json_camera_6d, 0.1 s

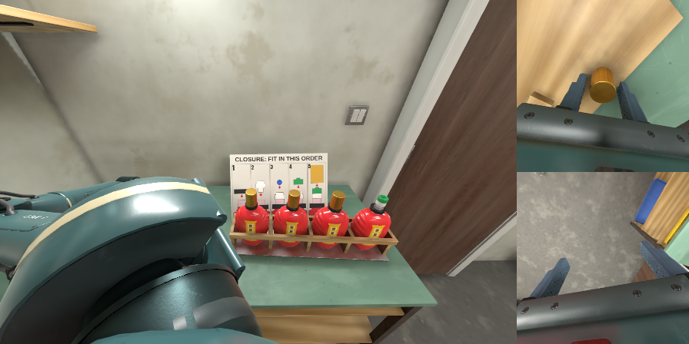R 455 288 15, 0 84 54, -56 -44 70, 110. L -420 222 673, 0 85 53, 43 48 -76, 48. Base. Head 56 32. Camera 595, 0 -84 -54
{"right": {"position": [0.455, 0.288, 0.015], "rotation": [-0.830, 0.300, -0.471, -0.558, -0.445, 0.700], "gripper": 0.110}, "left": {"position": [-0.420, 0.222, 0.673], "rotation": [0.902, -0.231, 0.364, 0.431, 0.480, -0.764], "gripper": 0.048}, "base": [0.000, 0.000, 0.000], "head": [0.977, 0.566]}

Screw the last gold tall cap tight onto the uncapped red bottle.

{"right": {"position": [0.455, 0.288, 0.015], "rotation": [-0.830, 0.300, -0.471, -0.558, -0.445, 0.701], "gripper": 0.110}, "left": {"position": [-0.421, 0.226, 0.675], "rotation": [0.902, -0.232, 0.364, 0.431, 0.480, -0.764], "gripper": 0.048}, "base": [0.000, 0.000, 0.000], "head": [0.976, 0.566]}
